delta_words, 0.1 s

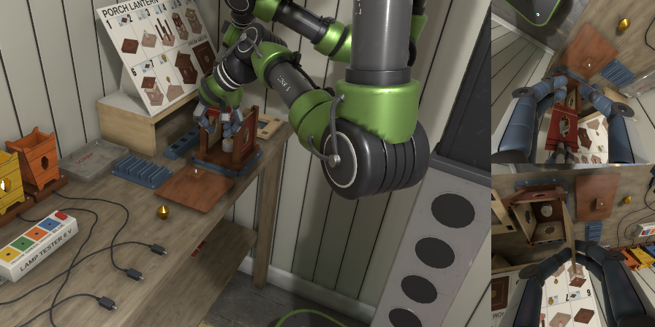R -33 400 1005, -31 95 -3, -40 -16 -90, 0, tips 0 -9 144, 12 7 146, -12 7 146. L -32 452 828, -3 94 34, -100 0 -7, 17, tips 0 18 145, 12 -17 146, -12 -17 146. Base. Camera 668, 3 55 84, 100 -6 0

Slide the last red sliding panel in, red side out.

R down 5 tipaway 0t500513493i500490495m500487494 L right 0 open 1t500500500i500500500m500500500 B500500500
